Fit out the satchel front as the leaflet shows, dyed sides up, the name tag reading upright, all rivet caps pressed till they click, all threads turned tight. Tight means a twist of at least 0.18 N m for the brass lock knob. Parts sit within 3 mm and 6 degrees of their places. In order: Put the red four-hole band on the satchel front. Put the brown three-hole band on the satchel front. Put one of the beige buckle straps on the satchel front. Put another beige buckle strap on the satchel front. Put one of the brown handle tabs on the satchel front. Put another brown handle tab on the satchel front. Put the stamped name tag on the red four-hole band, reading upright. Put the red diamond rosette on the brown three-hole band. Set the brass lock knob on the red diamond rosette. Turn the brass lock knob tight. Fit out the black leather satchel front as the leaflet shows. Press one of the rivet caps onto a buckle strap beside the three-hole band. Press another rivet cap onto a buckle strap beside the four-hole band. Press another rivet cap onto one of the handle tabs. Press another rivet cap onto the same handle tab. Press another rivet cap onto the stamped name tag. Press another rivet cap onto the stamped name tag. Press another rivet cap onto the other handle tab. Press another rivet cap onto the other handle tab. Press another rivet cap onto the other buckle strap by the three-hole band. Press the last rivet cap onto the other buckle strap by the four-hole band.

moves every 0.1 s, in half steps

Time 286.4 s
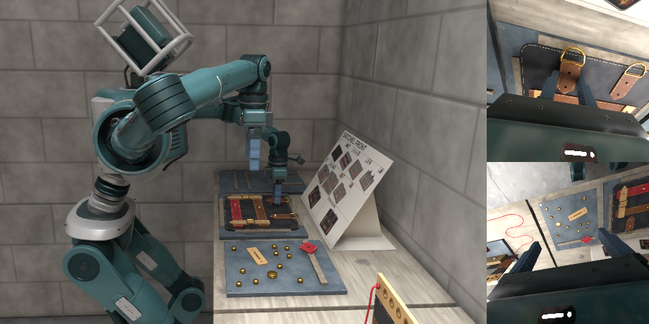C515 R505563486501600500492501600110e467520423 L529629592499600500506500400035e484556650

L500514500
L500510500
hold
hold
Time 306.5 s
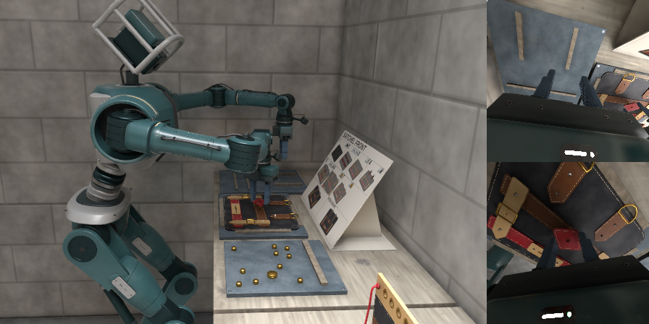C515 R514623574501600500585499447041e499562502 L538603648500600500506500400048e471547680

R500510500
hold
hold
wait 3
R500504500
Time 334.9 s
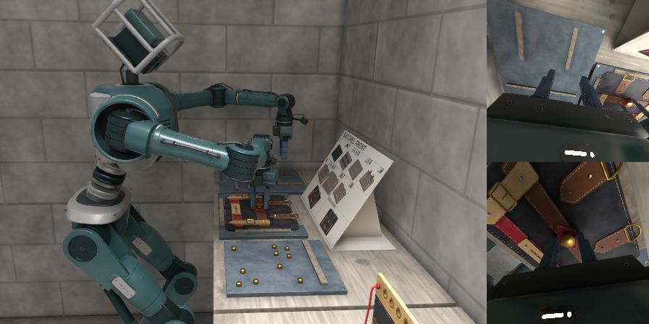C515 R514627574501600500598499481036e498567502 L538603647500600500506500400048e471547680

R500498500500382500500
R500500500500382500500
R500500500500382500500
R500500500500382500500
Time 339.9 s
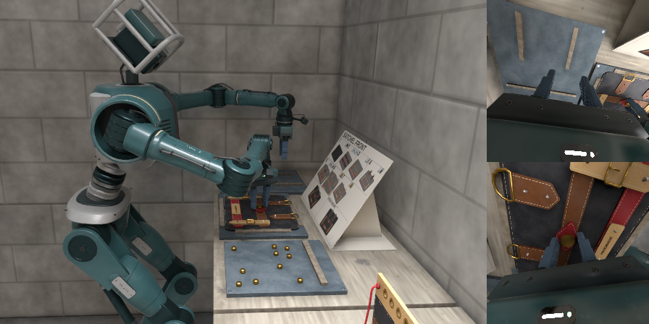C515 R514627574501600500414501449036e495578503 L538603647500600500506500400048e471547680

R500500500500474500500
R500500500500444500500
R500500500500416500500
R500500500500396500500
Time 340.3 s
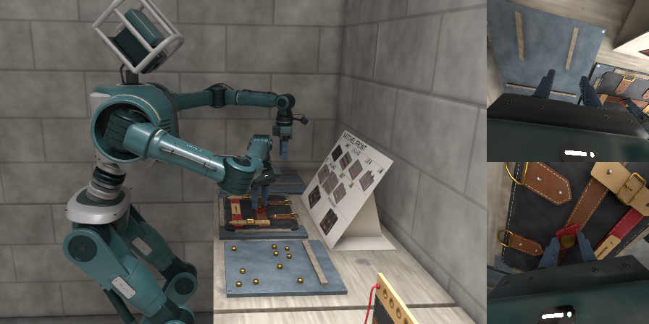C515 R514627574501600500438500422036e496576502 L538603647500600500506500400048e471547680

R500500500500384500500
R500500500500380500500
R500500500500380500500
R500500500500382500500
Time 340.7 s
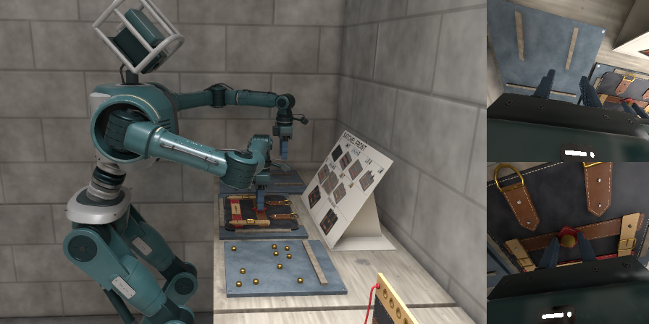C515 R514627575501600500508500400036e497572502 L538603647500600500506500400048e471547680

R500500500500382500500
R500500500500382500500
R500500500501382502500
R500500500501382502500
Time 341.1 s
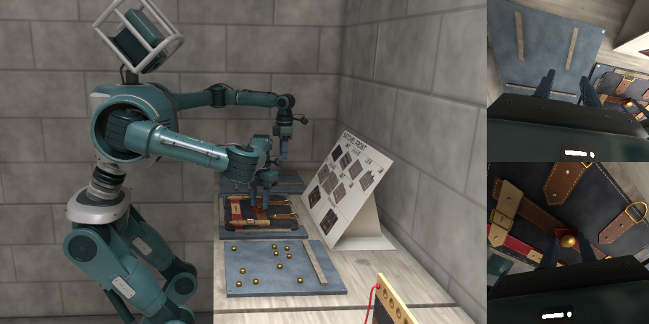C515 R514627575501600500587499451036e498568502 L538603647500600500506500400048e471547680

R502500499502382499500
R500498500502382499500
R500500500500382500500
R500500500500382500500
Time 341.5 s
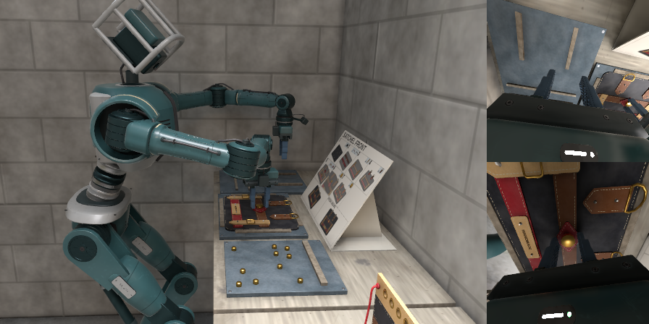C515 R514627574501600500594499535036e498565502 L538603647500600500506500400048e471547680

R500500500500380500500
R500500500500382500500
R500500500500382500500
R500500500500382500500
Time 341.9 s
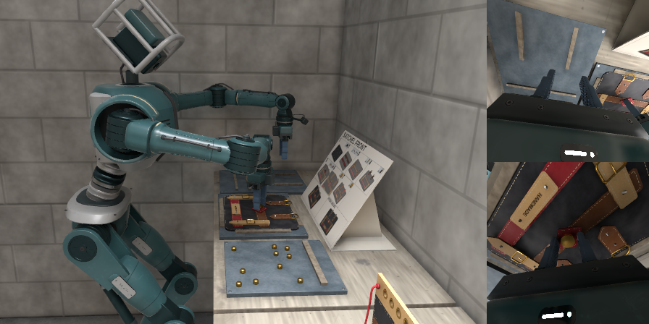C515 R514627574501600500534500594036e499563502 L538603647500600500506500400048e471547680

R500500500500380500500
R500500500500382500500
R500500500500380500500
R500500500500384500500
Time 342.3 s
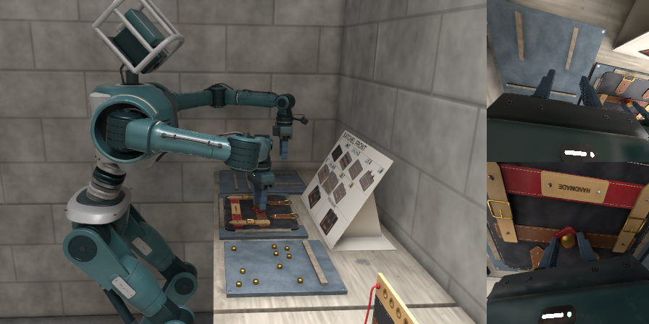C515 R514627574501600500449501586036e499561502 L538603647500600500506500400048e471547680

R500500500500404500500
R500500500500430500464
R500500500500460500500
hold
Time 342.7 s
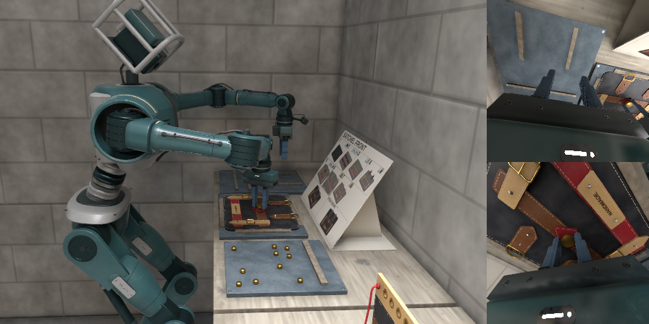C515 R514627574501600500413501549026e499560502 L538603647500600500506500400048e471547680

hold
R500500500500506500500
R500500500500526500500
R500500500500552500500
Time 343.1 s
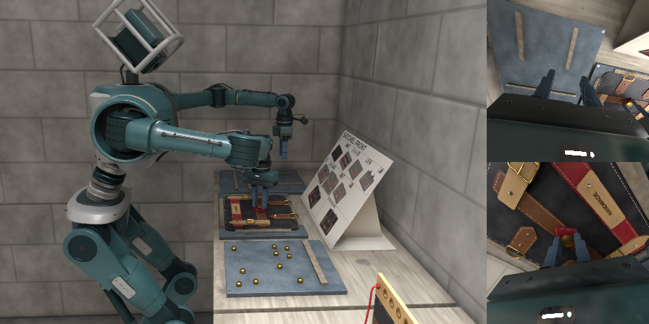C515 R514627574501600500416501554025e499560502 L538603647500600500506500400048e471547680

R500500500500582500500
R500500500500604500500
R500500500500614500500
R500500500500616500500
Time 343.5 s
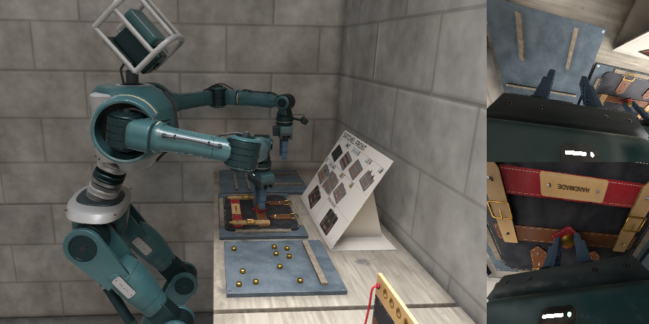C515 R514627574501600500470500595025e499561502 L538603647500600500506500400048e471547680

R500500500500618500500
R500500500500618500500
R500500500500618500500
R500502500500616500500
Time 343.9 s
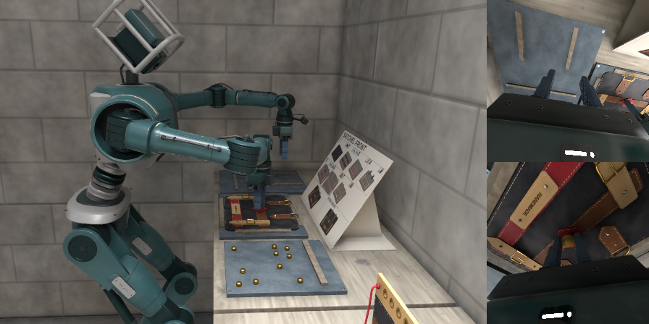C515 R514627574501600500553500585025e499564502 L538603647500600500506500400048e471547680

R500502500500618500500
R500502500500616500500
R500502500500618500500
R500502500500618500500
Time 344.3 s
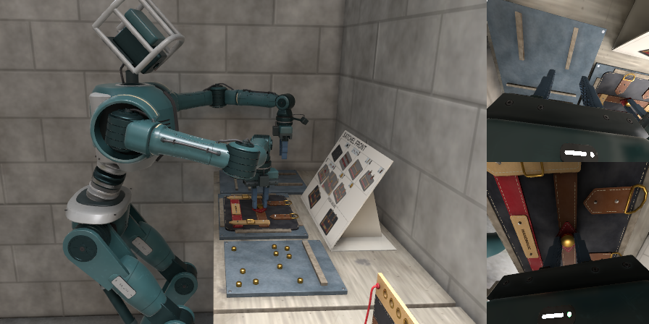C515 R514627574501600500599499515025e498566502 L538603647500600500506500400048e471547680

R500502500501618502500
R500502500501616502500
R500502500500616500500
R500502500500616500500
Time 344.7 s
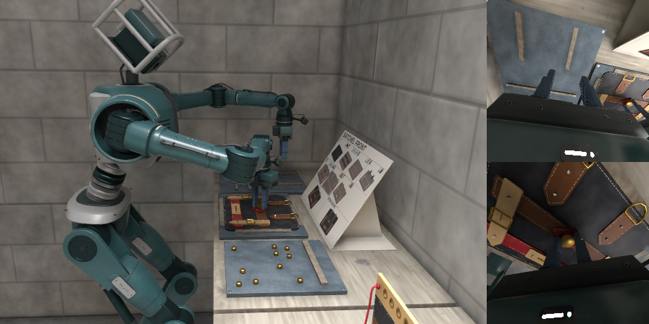C515 R514627574501600500576499436025e497569502 L538603648500600500506500400048e471547680

R500502500501618502500
R500502500501614502500
R500502500500596500500
R500502500500574500500
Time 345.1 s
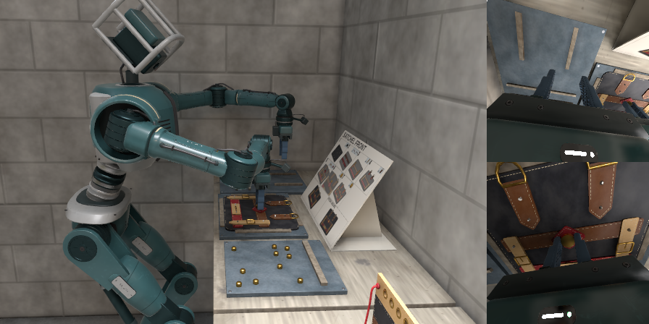C515 R514627574501600500507500400025e497573502 L538603648500600500506500400048e471547680

R500502500501564502500
R500502500501562502500
R500502500500558500500
R500502500500554500500
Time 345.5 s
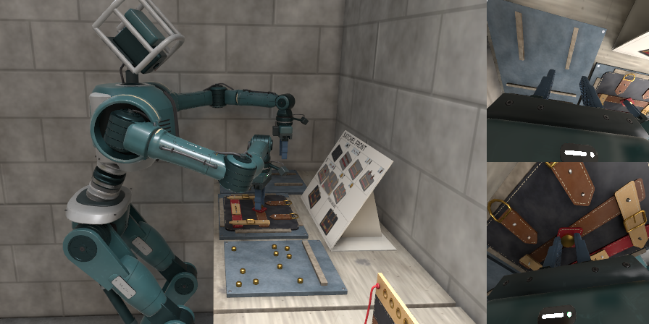C515 R514627574501600500463500407025e496575502 L538603648500600500506500400048e471547680

R500502500500550500500
R500502500500546500500
R500502500500542500500
R500502500500536500500
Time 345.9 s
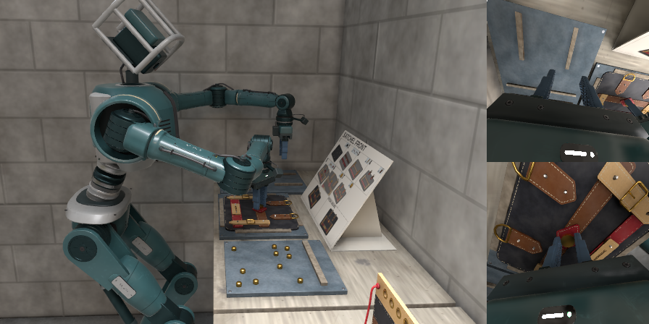C515 R514627574501600500435501424025e495576502 L538603648500600500506500400048e471547680

R498502501500522500500
R498502501500510500511
hold
hold
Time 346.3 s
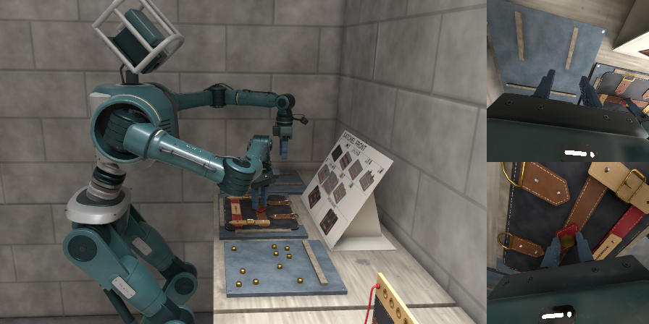C515 R514627574501600500428501430035e495577502 L538603647500600500506500400048e471547680

hold
hold
hold
R500482500
R501464492500498500500
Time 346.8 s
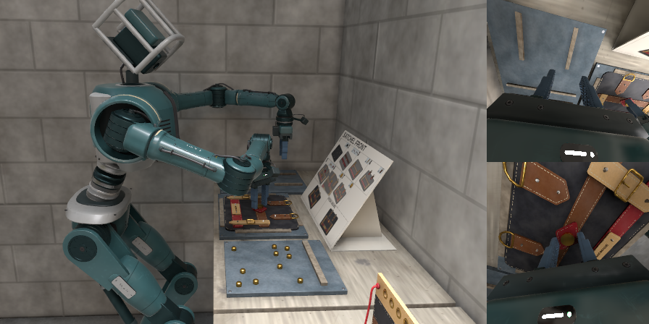C515 R514625574501600500428501431036e495576502 L538603648500600500506500400048e471547680

R507460461500492500500
R512470426500484500492
R513484400500478500500
R514494390500476500500
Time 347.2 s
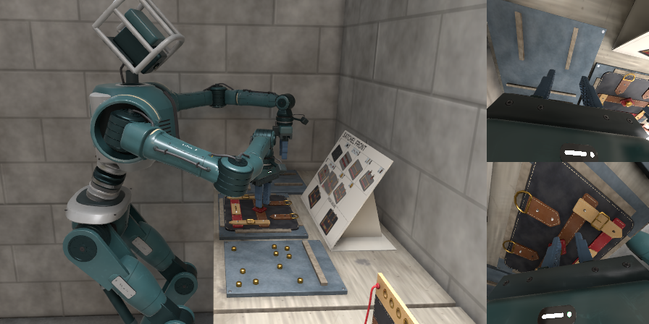C515 R516619558502600500437501422028e494573490 L538603647500600500506500400048e471547680

R516500386498476501500
R516502386498476501500
R516500386500476500500
R516500384500476500500
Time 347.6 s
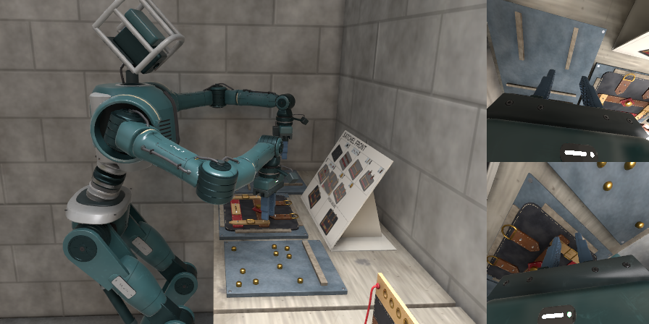C515 R519619533501600500452501412028e485570470 L538603648500600500506500400048e471547680

R516500384500476500500
R515502389500478500500
R511508412500482500500
R510516437500486500500
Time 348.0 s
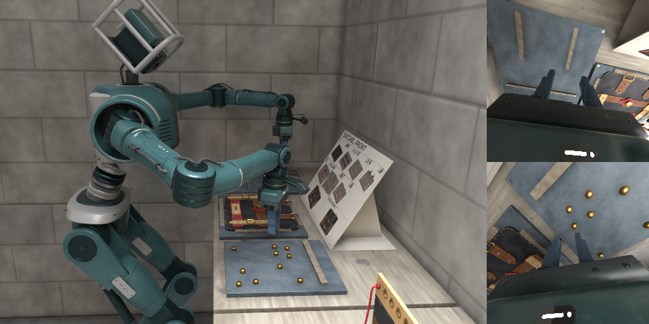C515 R522621513501600500466501406028e474567456 L538603647500600500506500400048e471547680

R505520465498492501500
R502518486
R500512497
R500508500
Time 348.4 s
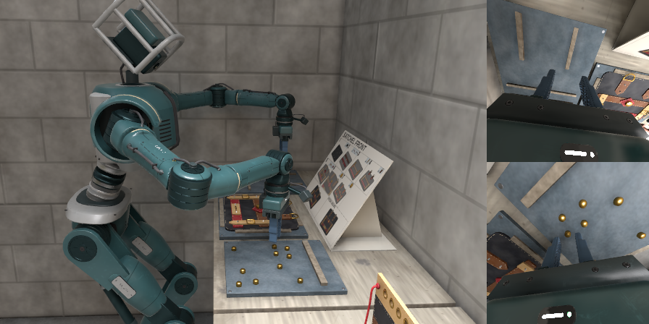C515 R522624509500600500468500405028e472567454 L538603648500600500506500400048e471547680

hold
hold
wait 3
R500512500
R500526500
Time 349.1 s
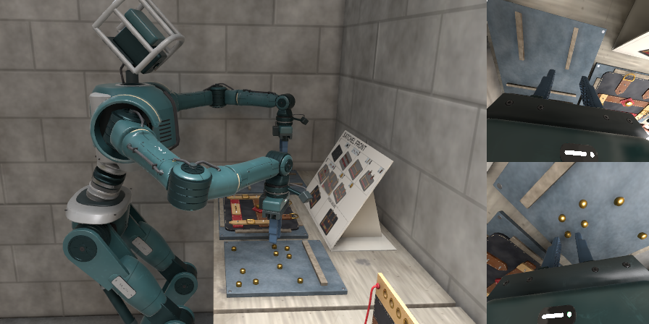C515 R522625509500600500468500405028e472568454 L538603648500600500506500400048e471547680

R498530501
R500526500
R500514500
hold
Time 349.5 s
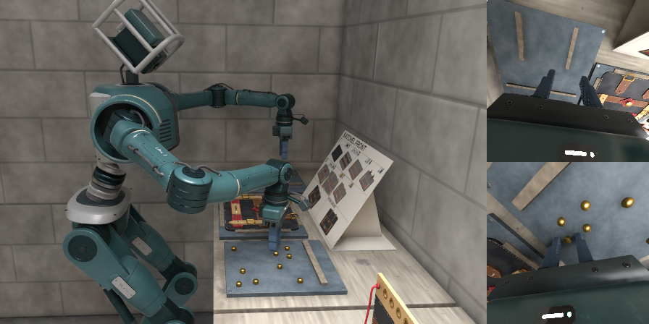C515 R522630509500600500468500405028e472570455 L538603647500600500506500400048e471547680

hold
hold
R500500500500500500478
hold
hold
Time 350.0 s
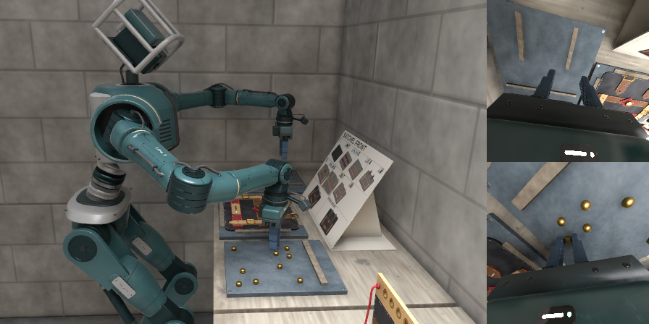C515 R522630509500600500468500405014e472570455 L538603647500600500506500400048e471547680

hold
hold
hold
R500490500
R500472500
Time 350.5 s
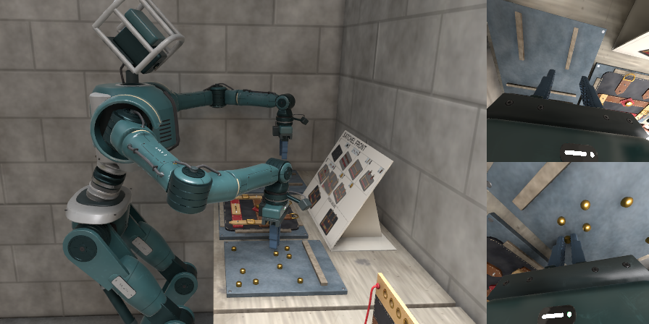C515 R522629509500600500468500405013e472569455 L538603647500600500506500400048e471547680

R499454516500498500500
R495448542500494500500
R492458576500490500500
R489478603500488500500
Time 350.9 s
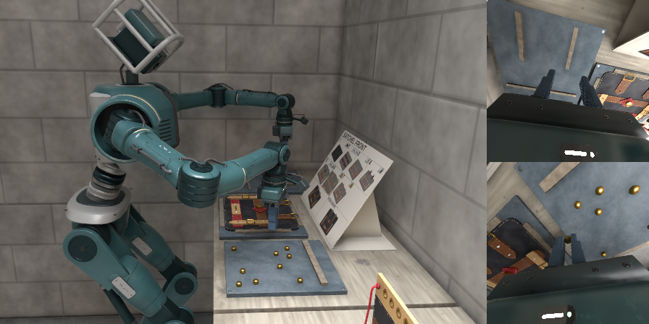C515 R521619521501600500473500404013e476568458 L538603647500600500506500400048e471547680

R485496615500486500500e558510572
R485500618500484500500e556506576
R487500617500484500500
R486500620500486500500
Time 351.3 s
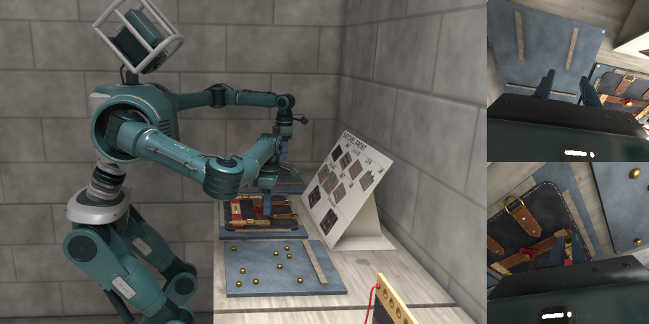C515 R518619546501600499484499401014e488569475 L538603647500600500506500400048e471547680

R486500620500486500500
R485500618502486499500
R487500617502486499500
R485500618502484499500
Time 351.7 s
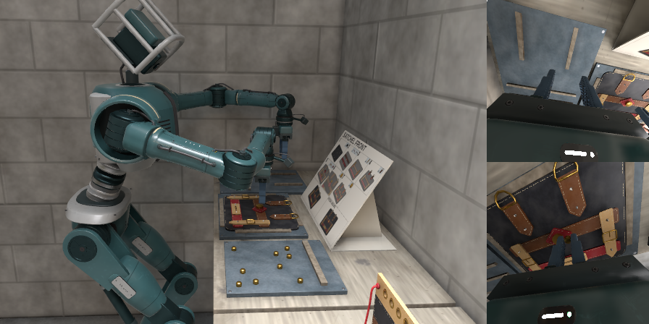C515 R516619571501600499494499400013e496571497 L538603647500600500506500400048e471547680

R486500620500484500500
R485500618500486500500
R487500607502488499500
R490500587502488499500
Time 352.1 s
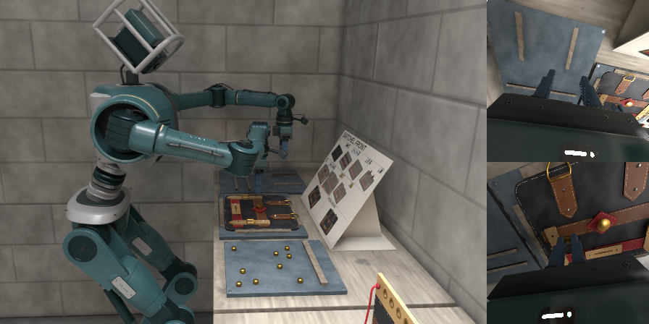C515 R513620595501600499504499400013e498570520 L538603648500600500506500400048e471547680

R494502561502492499500
R497508534502496499500
R499510513
R501508504
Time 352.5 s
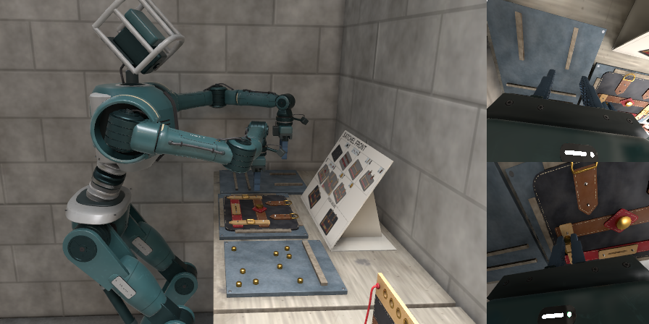C515 R512621602501600500507500400013e496569529 L538603647500600500506500400048e471547680

R500504503
hold
hold
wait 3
R500508497
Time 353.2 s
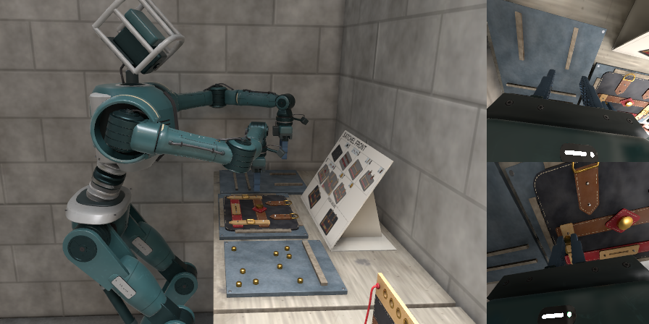C515 R512621602501600500507500400013e496570529 L538603647500600500506500400048e471547680

R500516497
R500518500
R500516500
R500514500
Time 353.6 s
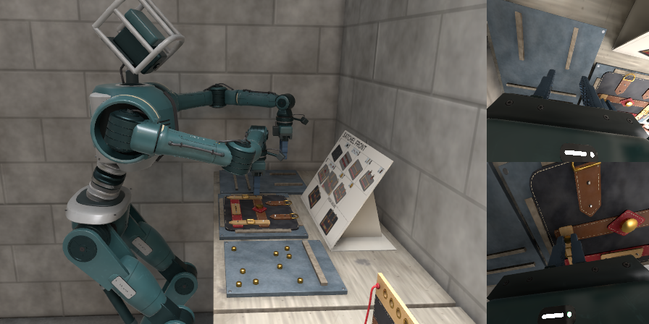C515 R512625602501600500507500400013e496571529 L538603648500600500506500400048e471547680

R500510500
R500508500
R500508500
hold
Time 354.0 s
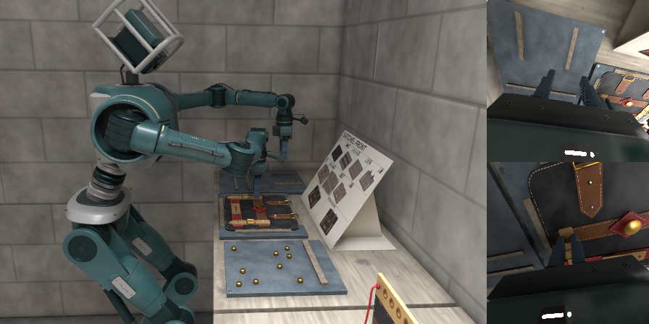C515 R512627602501600500507500400013e495572529 L538603647500600500506500400048e471547680

hold
R500508500
R500512500
R500514500
hold
R499510498
R499506498
